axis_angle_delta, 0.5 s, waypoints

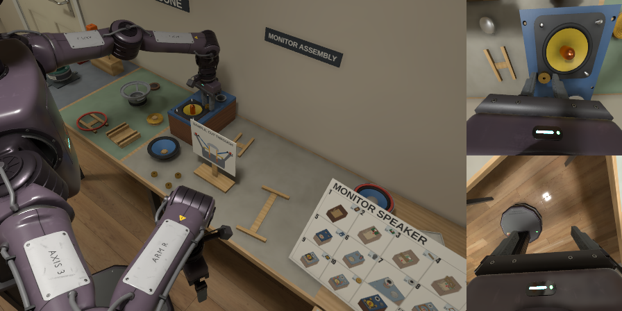R 302 -312 192, 0 0 -100, 0 -100 0, 110. L 637 351 149, -1 0 -100, -31 95 0, 32. Base. Camera 213 -673 979, 33 62 -71, 89 -45 2

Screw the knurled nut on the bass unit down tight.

right position: 0.0 0.0 0.0; rotation: -0.96 0.28 -0.06 0.1
left position: 0.0 0.0 0.0; rotation: 0.00 0.00 1.00 29.8; gripper: 1.3
base: 0.0 0.0 0.0
